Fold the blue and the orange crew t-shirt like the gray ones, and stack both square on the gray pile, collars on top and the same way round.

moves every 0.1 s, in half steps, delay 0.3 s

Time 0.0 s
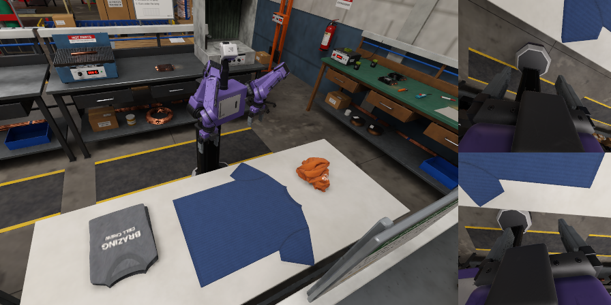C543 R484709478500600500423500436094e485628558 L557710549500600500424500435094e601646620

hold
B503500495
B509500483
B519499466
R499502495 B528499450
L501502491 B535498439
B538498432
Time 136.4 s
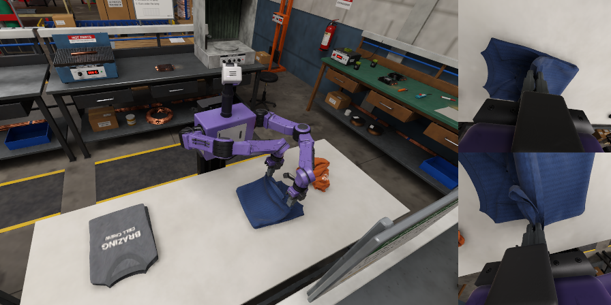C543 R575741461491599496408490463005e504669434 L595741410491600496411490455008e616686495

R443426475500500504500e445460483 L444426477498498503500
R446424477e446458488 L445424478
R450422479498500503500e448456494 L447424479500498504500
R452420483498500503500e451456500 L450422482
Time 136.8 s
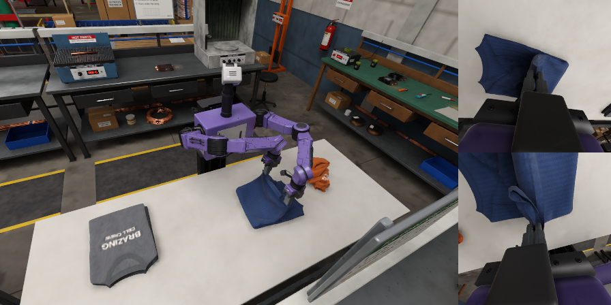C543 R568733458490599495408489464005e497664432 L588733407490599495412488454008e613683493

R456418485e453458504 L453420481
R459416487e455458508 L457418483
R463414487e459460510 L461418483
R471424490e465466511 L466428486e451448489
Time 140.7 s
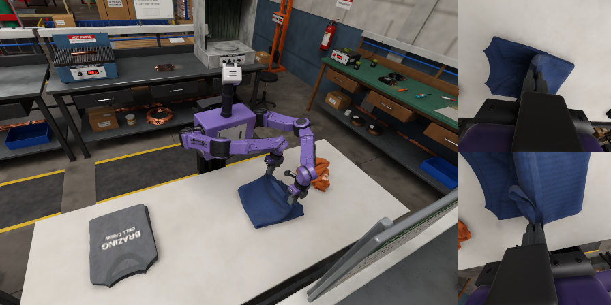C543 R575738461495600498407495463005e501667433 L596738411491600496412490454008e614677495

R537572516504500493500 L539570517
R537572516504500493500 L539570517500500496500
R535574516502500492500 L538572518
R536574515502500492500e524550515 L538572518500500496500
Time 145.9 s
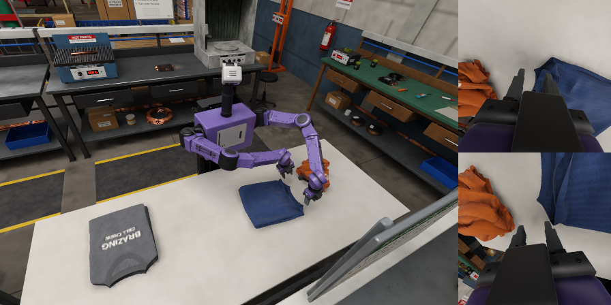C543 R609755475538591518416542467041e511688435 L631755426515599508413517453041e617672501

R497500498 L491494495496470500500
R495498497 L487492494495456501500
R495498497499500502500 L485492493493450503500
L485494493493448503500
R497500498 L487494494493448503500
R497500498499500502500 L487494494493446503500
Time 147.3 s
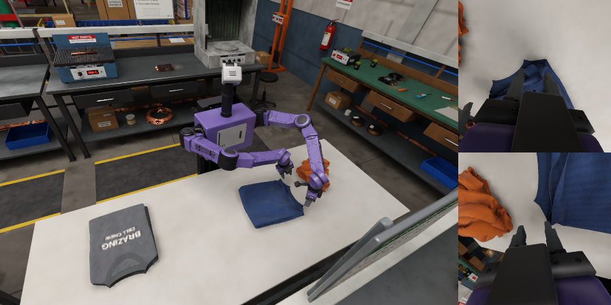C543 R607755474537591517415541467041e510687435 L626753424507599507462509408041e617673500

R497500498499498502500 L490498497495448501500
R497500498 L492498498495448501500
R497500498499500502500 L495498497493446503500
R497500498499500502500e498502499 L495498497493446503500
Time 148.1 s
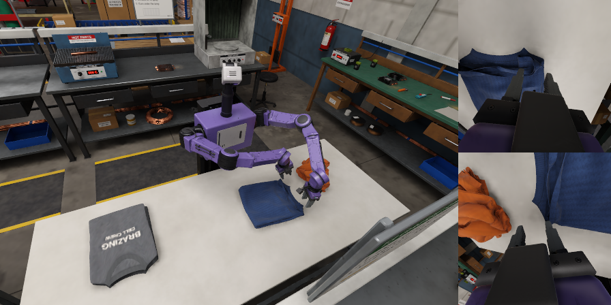C543 R606755474535592516414539466044e510687435 L623752422502600503517503401044e618673501

R497500498499500502500 L498500499497448501500e498494499
R497500498 L498502499498446499500
L498502499500446500500
R497502498499500502500 L498504499500446500500
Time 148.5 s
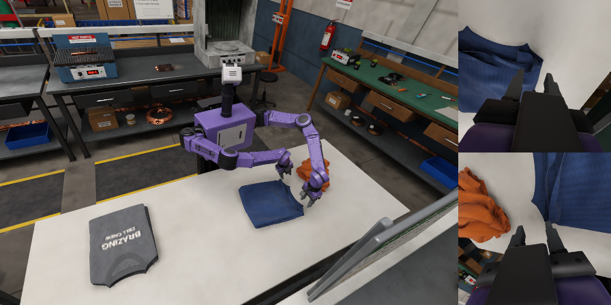C543 R606755474535592516414538466044e510687435 L623752422500600500543500410044e619674502

L500504500500448500500
R498504499499502502500 L500506500500448500500
R498504499 L500506500500448500500
R498504499 L498506499500446500500
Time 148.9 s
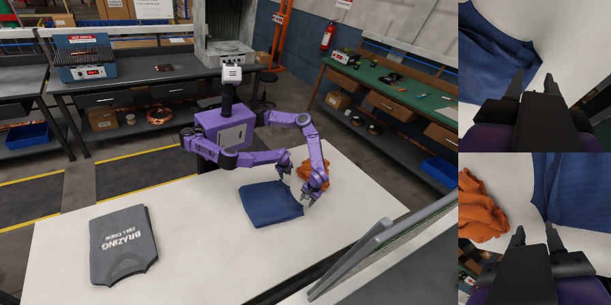C543 R605755473534593516414537466044e510687435 L623753422500600500567500426044e618673502

R498504499 L498506499500446500500
R498506499501500503500 L498508499500446500500
R498506499 L500508500500448500500
R498506499 L501510498500448500500
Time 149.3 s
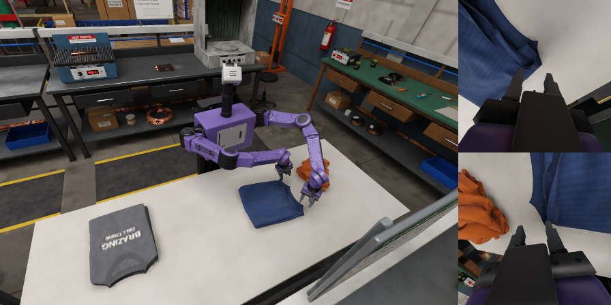C543 R605756473533593515413537466044e510687435 L623753422500600500585500447044e618673502

R498506499 L501510498500448500500
R497506498 L498510499500446500500
R497506498499502502500 L498510499498446499500
R497506498 L498510499498446499500
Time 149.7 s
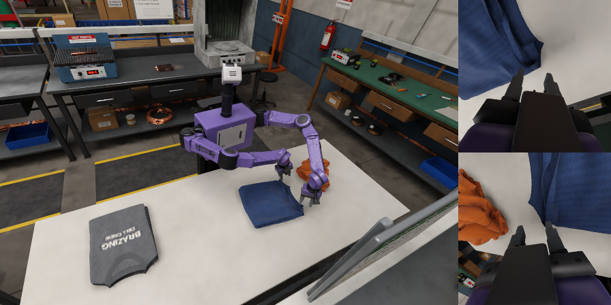C543 R605756473532593515413536466044e511687435 L623755422500600500596500473044e618674501

R498506499 L500512500500448500500
R498506499 L500512500500448500500
R500506500 L500512500500450500500
L500510500500462500500
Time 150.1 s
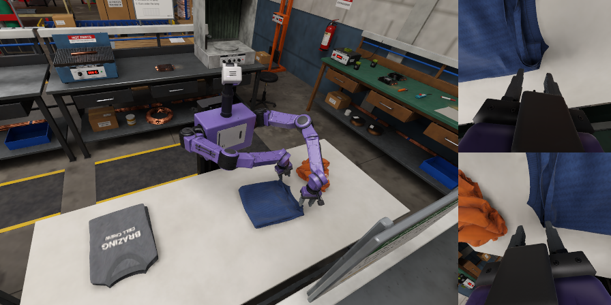C543 R604757473532594515412535467044e511687435 L623756421500600500600500502044e618674501

hold
L500502500
hold
hold
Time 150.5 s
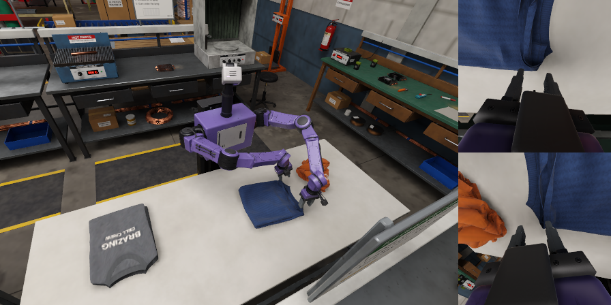C543 R604758473532594515412535467044e511687435 L623758421500600500596500528044e618675500

R498500499
hold
R498500496 L497500498 B500500502
R496500495500502500500e496504495 L494500494500502500500 B500500505
R495500492e496504495 L492500490e492498490 B500500509
R495500492e495506492 L490500489 B500500513
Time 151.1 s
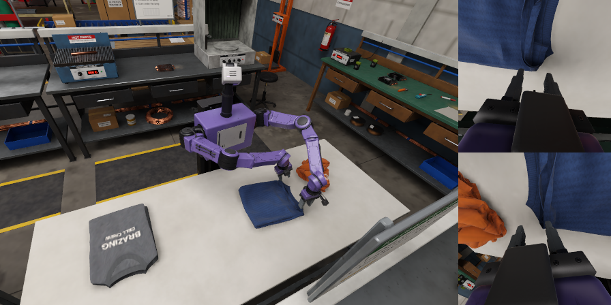C543 R604759473532594515412535467044e511687435 L623759421500600500595500532044e618675500

R493500489500504500500 L488498486500504500500 B500500516
R490500485 L484500481 B500500519
R487500478500506500500 L476500474500508500500 B500500521
R485500470500508500500 L470500465500508500500 B500500522
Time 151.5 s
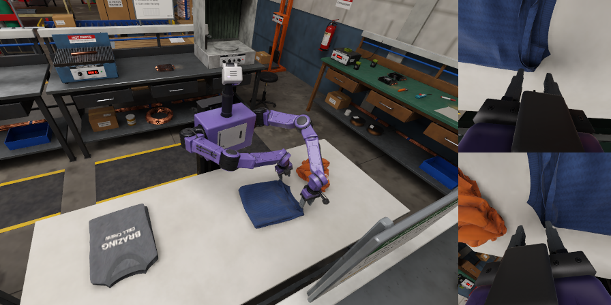C543 R605758474531594515413535465044e512688435 L624758423500600500594500534044e617675502

R481500465500510500500 L466500460500510500500 B500500522
R481500462500510500500 L462500456500510500500 B500500523
R480498460500512500500 L459498452498510499500 B500500522
R480500460499512502500 L459498452498512499500 B500500521
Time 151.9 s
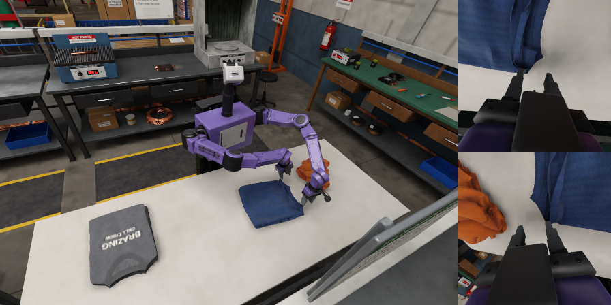C543 R607759478531594516414535463044e517687433 L628759427500600500593500536044e616676505

R478500459499512502500e474496473 L459500452500512500500 B500500519
R479500461500510500500e476496474 L461500453500512500500 B500500517
R481500462500510500500 L462500456500510500500 B500500514
R483500466500508500500 L464500459500508500500 B500500510
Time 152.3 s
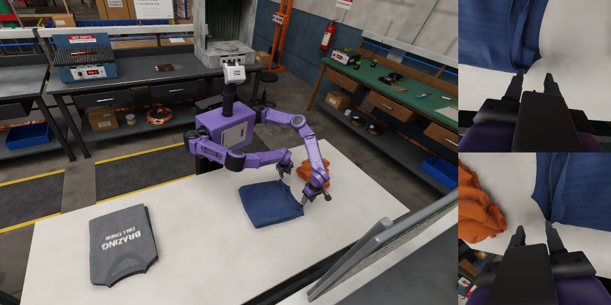C543 R607759478531594516414535463044e519685431 L628758428501600500593499536044e614678506

R485500470500508500500 L470500465500508500500 B500500507
R487500476500506500500 L475500471
R489500479500506500500 L480500476500506500500
R490500485 L484500481
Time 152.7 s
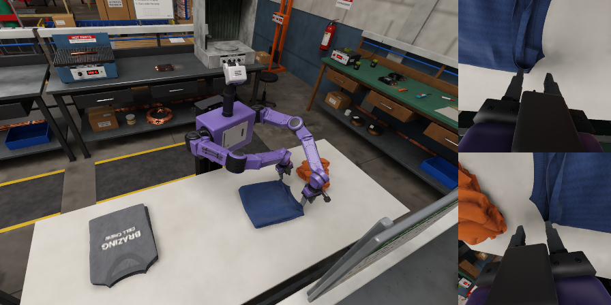C543 R606759476531594516413535464044e519684428 L626758425500600500594500535044e610681505

R494500487500504500500 L488500486500504500500
hold
hold
L498498499
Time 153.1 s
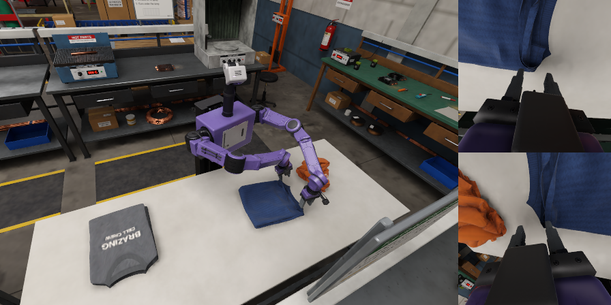C543 R605759473531594515413535466044e518683426 L624759422500600501594499533044e607683502

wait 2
R500504500498500503500 L500504500
R500508500497500510500 L500510500499500502500
R498516499491500518500 L498518499498500503500
R498520499490500524500 L497522501496500507500
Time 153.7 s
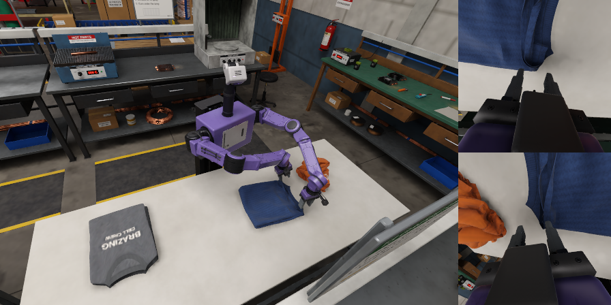C543 R604759473532594514412535467044e517683425 L623758421500600500595500532044e606683501

R498524499487500529500 L497526501498500508500
R498526499486500531500 L496528500498500508500
R498528499486500531500 L497528498496500507500
R498526499487500529500 L497528498496500507500
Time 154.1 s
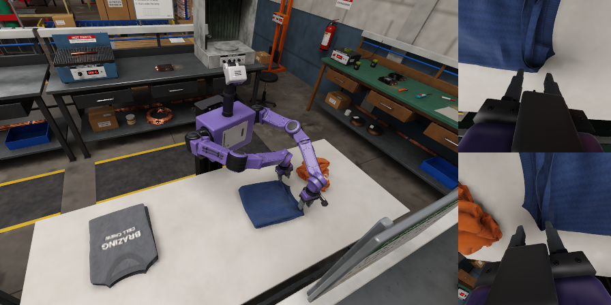C543 R604761472523597511410525466044e520683428 L622761421498600499595502532044e606684501

R498518499489500522500 L498520499
Le495496497
R498504499496500507500e509510512 L497506501
R498508499494500510500e514516520 L496510500499500502500e491492495
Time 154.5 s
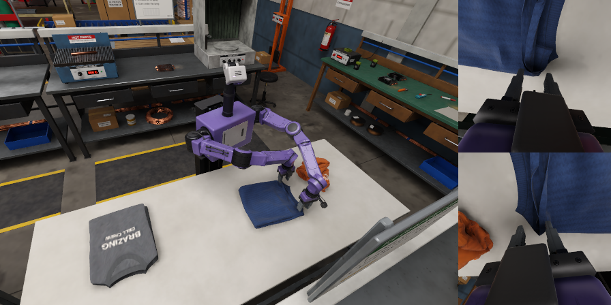C543 R604765472507600504407508465044e526685437 L622765421494600498595506532044e607687501

R498516499491500518500 L496516500498500503500e496500495
R498518499489500522500 L498518499497498505500
R500518500490500520500 L500518500497498505500
R500516500 L500518500
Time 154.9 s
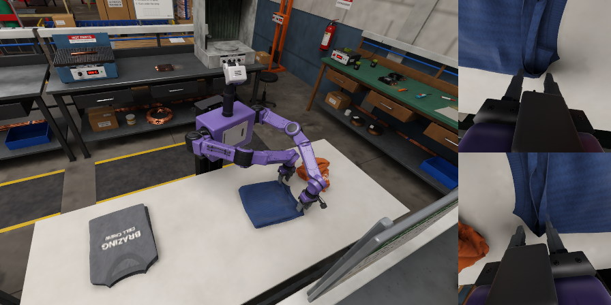C543 R604766472501600500407501464044e529686440 L621767421493600497595507532044e607687501

R497518501 L498516499
R497518501 L498518499499500502497
R500520500 L498518499500500500508
R500520500 L500518500
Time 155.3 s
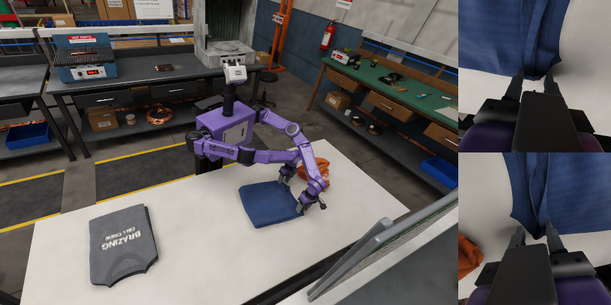C543 R604769472491600496407490465044e533690447 L621770421491599495594510532044e606688501

R500520500 L500518500
R500520500 L500518500
R500520500 L500518500
R500516500 L500514500
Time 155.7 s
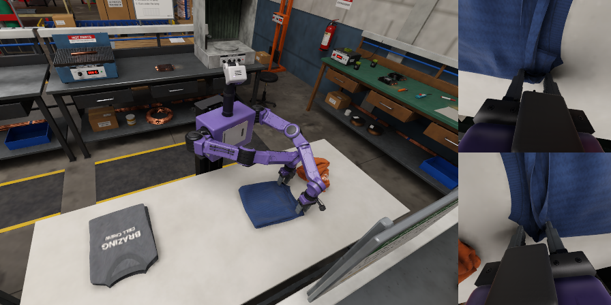C543 R604772472491599495407490465044e533692448 L621772421491599495594510532042e606690500

hold
R500506500500500500497
R501506498502500501496
R503506499
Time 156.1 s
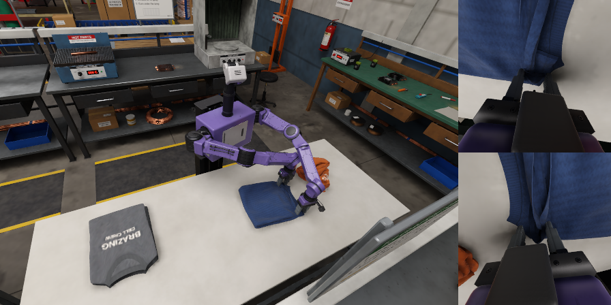C543 R604774472491599495407490465044e533693449 L621774421491599495594510532042e606692500

hold
hold
hold
hold
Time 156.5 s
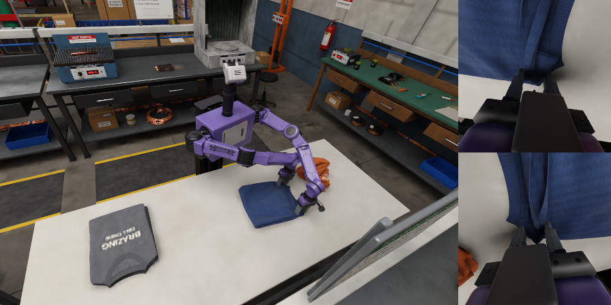C543 R603775472490599496407489465040e534694449 L621774421491599495594510532042e606692500

R502506501501500498503
R502506501501500498497 L500506500502500501496
R501506498
R498506499500500500496 L497506498502500501493
R497506498 L497506498
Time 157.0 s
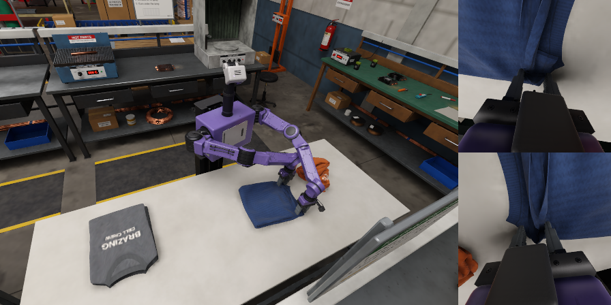C543 R603775472490599496407489465043e534694449 L621774421491599495594510532042e606692500

R497506498500500500496 L495506497500500500495
R495506497 L495506497
R495506497501500498495 L495506497500500500495
R495506497 L493506496
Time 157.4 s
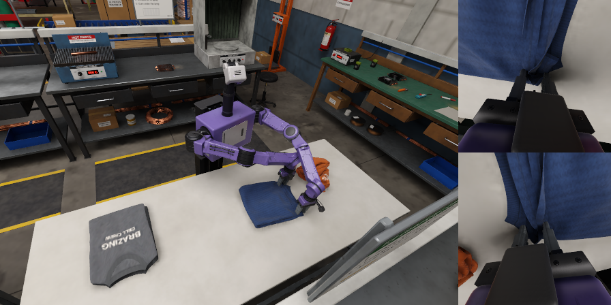C543 R603774472490599495407489465030e533694449 L621774421490599496594511532030e606692500

R496508495501500498496 L495506497500502500496
R495508497 L493506496
R495508497500500500495 L495506497500500500495
R493508496 L493508496
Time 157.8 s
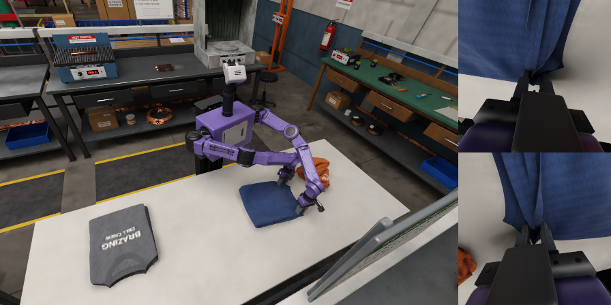C543 R602774472490599495407489465022e533693448 L620774420490599495594511532022e606692499

R494508494500500500494 L495508497500500500495
R493508496 L493508496
R494508494500500500493 L494508494501500498493
R494508494500500500493 L494508494501500498493
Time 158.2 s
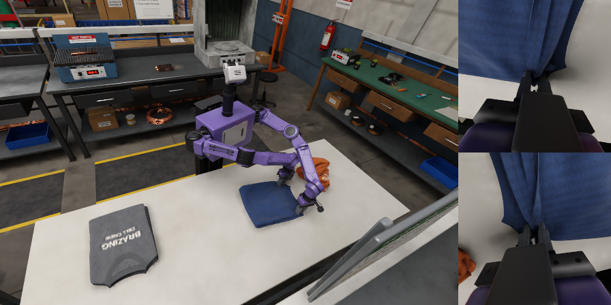C543 R602774471490599495407489465014e533692447 L619774420490599495594511532014e605692499

R494508494 L493506496
Re496508491
hold
hold
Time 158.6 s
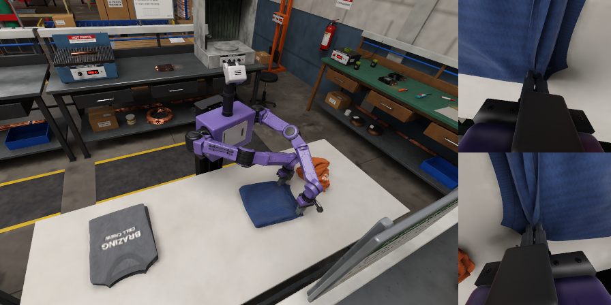C543 R601774471491599495407490465008e532691446 L618774420491599496594510532008e605692499

hold
hold
R497508498 L499506497
R493502496 L495500497
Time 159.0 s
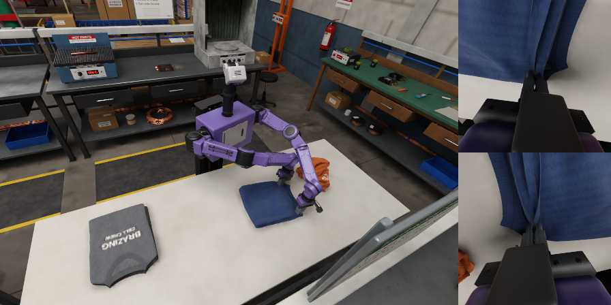C543 R600774471491599495407490465007e532692445 L618774420491599496594510532008e605692499

R487492494501500498500 L490490494
R479480492502500497500 L482478491501500498500
R473466491503500495500 L474464489502500497500
R469458490503500495500 L469454490503500495500e484460492
R467450489503500495500 L467450489502500492500
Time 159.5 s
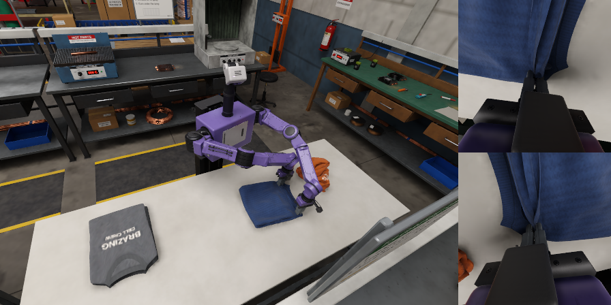C543 R600773470491600496407490465007e531691444 L617774419491599496594510532008e605691499

R467448489503500495500 L466450491
R467450489503500495500e466460460 L469452490503500495500
R473458491e469468467 L473458491503500495500
R477466491502500497500e474478473 L477466491
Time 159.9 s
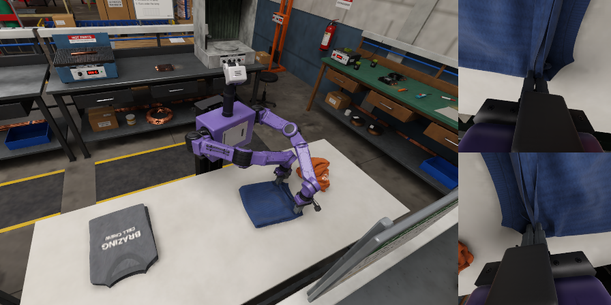C543 R595767469494600497407494465006e527685438 L613767417494600497594507532008e603686498

R484478495 L485478493
R492488498 L492488498
hold
hold
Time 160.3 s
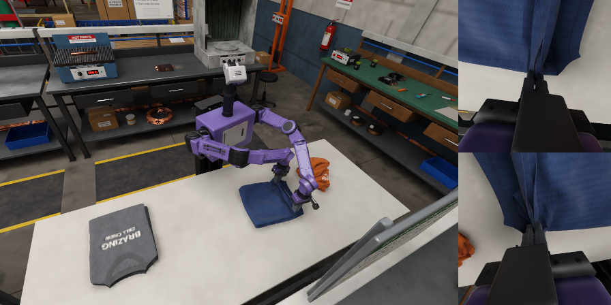C543 R591761467497600498406496465006e522679432 L609761416497600498595504532008e600681497

hold
hold
hold
hold
hold
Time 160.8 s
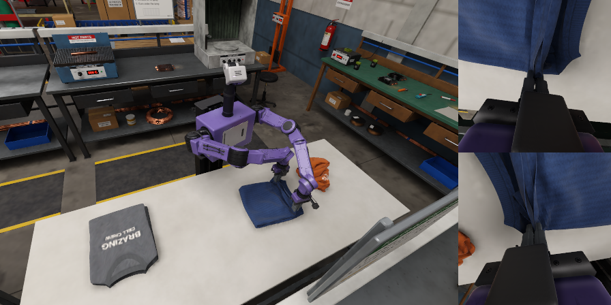C543 R590760467497600499406497465006e521678431 L608760416497600499595504532008e599681496

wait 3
R505504503 L503506502499500502500
R511510505 L510512503498500503500
R518520509 L517520506497500505500
R524528510 L525528508495500509500
R526534511500498500500 L527534509495500511500
R528536512 L527536509495500511500
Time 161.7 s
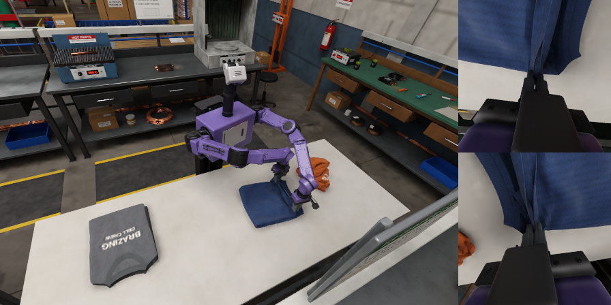C543 R591760467497600499407497465006e522678432 L608760416496600498594504532008e600681497

R526538511 L525538508495502511500
R525538508e521536522 L523538509495500511500
R521536508e517536518 L516534508494500510500
R517528506 L513528506495500509506
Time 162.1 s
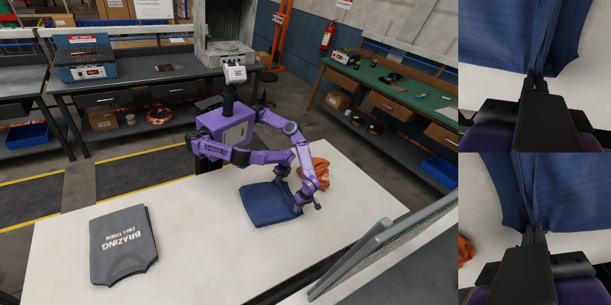C543 R595765469497600499407496464006e525682435 L612765417491600496594510532008e603685498

R510518506 L511518505
R505510503 L511510505499500502508
R502504501 L511502505
L510500506500500500507
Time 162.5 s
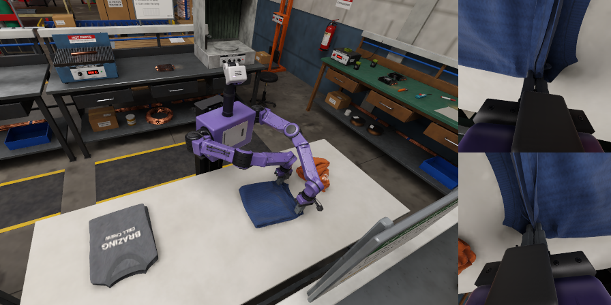C543 R598770470496600499407496464006e528687438 L615770418485599493593516532015e606689500

L510500506
L511500505500500500508
L511500505
L511500505
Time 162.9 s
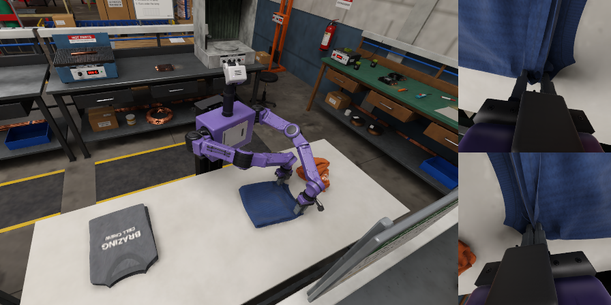C543 R599772470497600499407496464006e528688439 L617771419485599493593517532030e606690500

hold
hold
L502504501499500502500
L500510500
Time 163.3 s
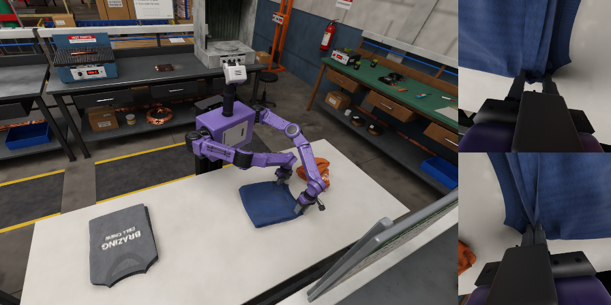C543 R599772470497600499407496464006e528688439 L618771420484599493593517532038e607690501

L500514500498500503500
L500516500498500503500
L500516500500500504500
L500516500500500504500
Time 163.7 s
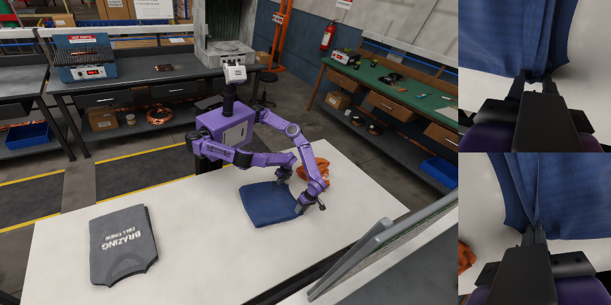C543 R599772470497600499407496464006e528688439 L619772420484598492593518532038e607690501

L498512499
L498508499499500502500
hold
hold
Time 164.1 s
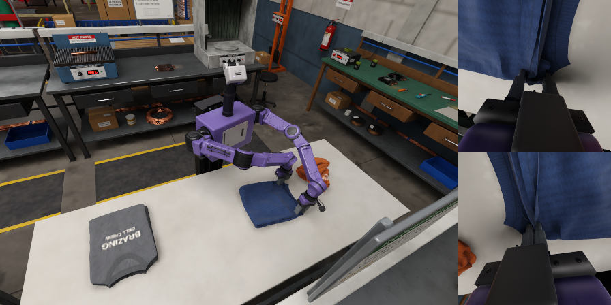C543 R599772470497600499407496464006e528688439 L619774420482598492593520531038e607693501

hold
hold
L497506498498500503497
L495506497496500507492
L495506497497500510500
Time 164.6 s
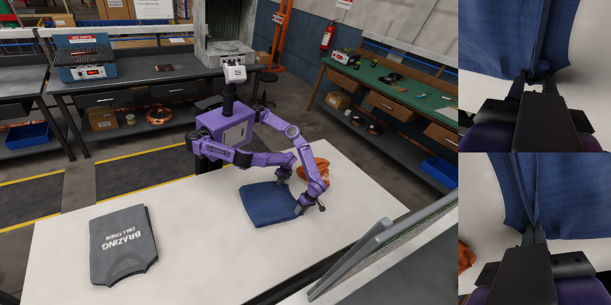C543 R599772470497600498407496464006e528688439 L619774420482598491593520532037e607693501

L494506499495500511496
L494506499495500511500
L492506498494500510495
L492506498495500511500
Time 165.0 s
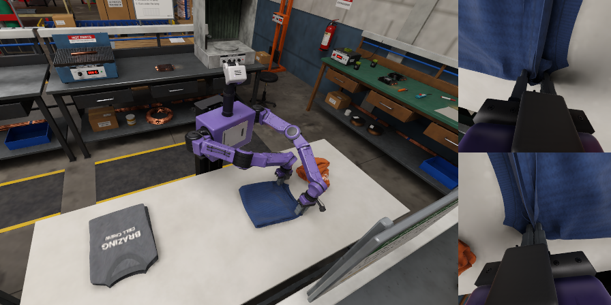C543 R599772470497600498407496464006e528688439 L619774420479597490592523531026e608694501

L492506498495500511495
L492506498495500511500
L493506496495500511496
L491506495495500511500
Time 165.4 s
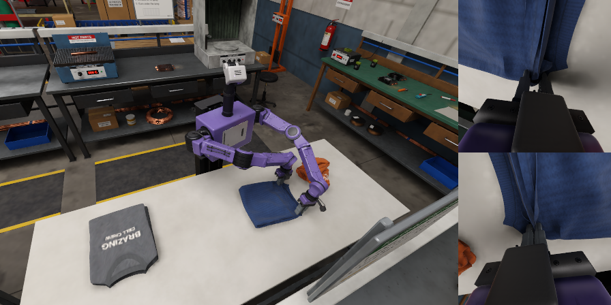C543 R599772470497600498407496464006e528688439 L618774420474596488591529531017e609695502

L493506496494500510493
L492508498494500510493
L492506498494500510500
hold
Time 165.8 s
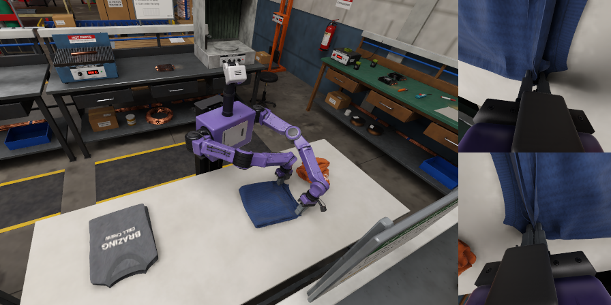C543 R599771470497600498407496464006e528688439 L617774419468594485589535530007e609696503

hold
hold
hold
hold
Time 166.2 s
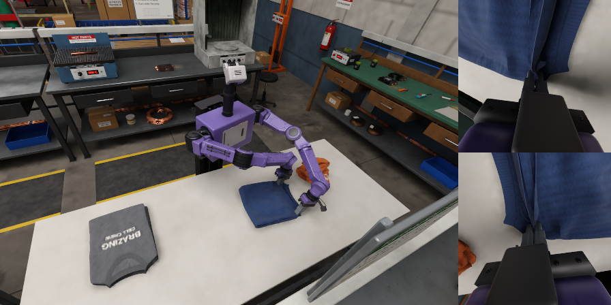C543 R599771470497600498407496464006e528688439 L616774419464592483587540529007e610698504

R500500500
R497496498 L495500497502500497500
R491488495 L490492497505500491500
R484478492 L484478492508500486500
R477470491 L477464491510500480500
R473466491 L476454490510500476500
R471462490 L473450491511500474500
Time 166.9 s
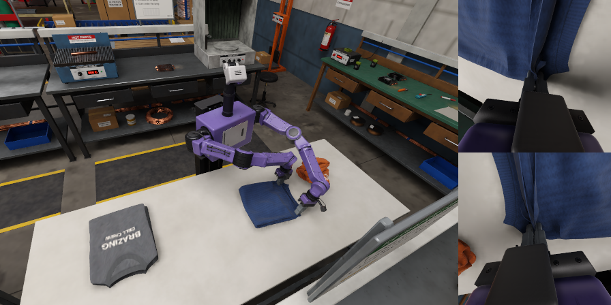C543 R598771470497600498407496464006e528688439 L616774419465592483587539529007e610697503

R472462488 L473450491512500472500
R472462488e477472477 L473450491514500473500
R476468490e479476480 L477456491512500477500
R479474492e484486483 L483464494509500482500
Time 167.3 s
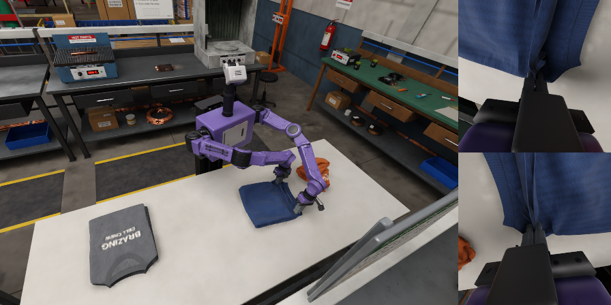C543 R595766469497600499407497464006e525683435 L612768417475596488591527531007e608690502

L489478495506500487500
hold
hold
hold
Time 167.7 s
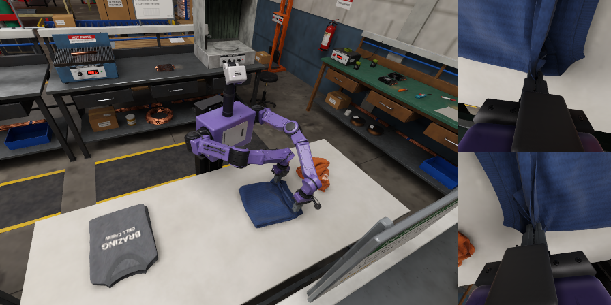C543 R591761467497600499407497464006e522679432 L609761416488599494594513532007e603683499

hold
hold
hold
hold
